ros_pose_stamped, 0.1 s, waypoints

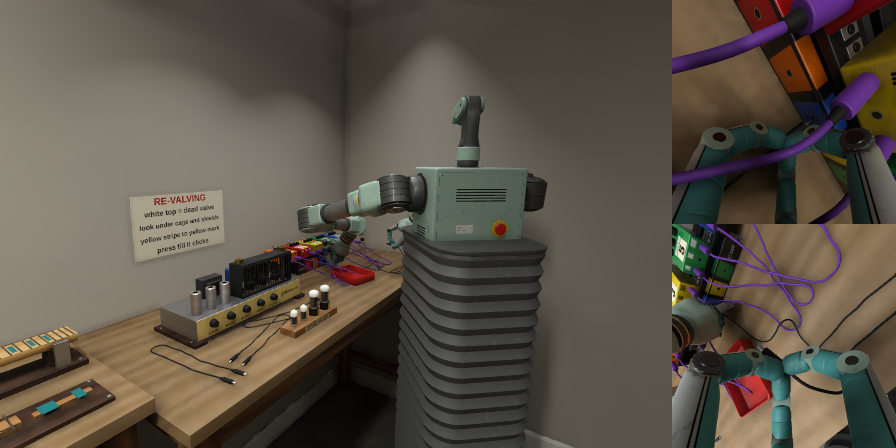R 467 94 121, 41 48 -78, -51 -59 -63, 2, tips 0 -9 127, 9 2 132, -9 2 132. L 570 360 18, 37 44 -82, 53 62 58, 1, tips 0 8 130, 8 -2 135, -8 -2 135. Base. Camera -1002 527 482, 98 -12 -17, -12 -99 1
right_pose: {position: {x: 0.4670, y: 0.0939, z: 0.1212}, orientation: {x: -0.884, y: 0.327, z: -0.114, w: 0.313}}
right_gripper: {position: 0.0022}
right_thumb: {thumb_x: 0.0000, thumb_y: -0.0089, thumb_z: 0.1273}
right_index: {index_x: 0.0087, index_y: 0.0019, index_z: 0.1321}
right_middle: {middle_x: -0.0091, middle_y: 0.0023, middle_z: 0.1319}
left_pose: {position: {x: 0.5702, y: 0.3597, z: 0.0178}, orientation: {x: 0.326, y: 0.895, z: 0.285, w: 0.103}}
left_gripper: {position: 0.0007}
left_thumb: {thumb_x: 0.0000, thumb_y: 0.0081, thumb_z: 0.1297}
left_index: {index_x: 0.0084, index_y: -0.0015, index_z: 0.1345}
left_middle: {middle_x: -0.0082, middle_y: -0.0015, middle_z: 0.1345}
base: {forward: 0.0000, left: 0.0000, turn_left: 0.000}

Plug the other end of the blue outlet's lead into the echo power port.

right_pose: {position: {x: 0.4663, y: 0.0943, z: 0.1215}, orientation: {x: -0.886, y: 0.326, z: -0.114, w: 0.310}}
right_gripper: {position: 0.0000}
right_thumb: {thumb_x: 0.0000, thumb_y: -0.0071, thumb_z: 0.1270}
right_index: {index_x: -0.0022, index_y: -0.0010, index_z: 0.1240}
right_middle: {middle_x: 0.0018, middle_y: -0.0007, middle_z: 0.1239}
left_pose: {position: {x: 0.5711, y: 0.3627, z: 0.0206}, orientation: {x: 0.319, y: 0.898, z: 0.283, w: 0.103}}
left_gripper: {position: 0.0027}
left_thumb: {thumb_x: 0.0000, thumb_y: 0.0005, thumb_z: 0.1252}
left_index: {index_x: -0.0104, index_y: 0.0066, index_z: 0.1177}
left_middle: {middle_x: 0.0117, middle_y: 0.0066, middle_z: 0.1179}
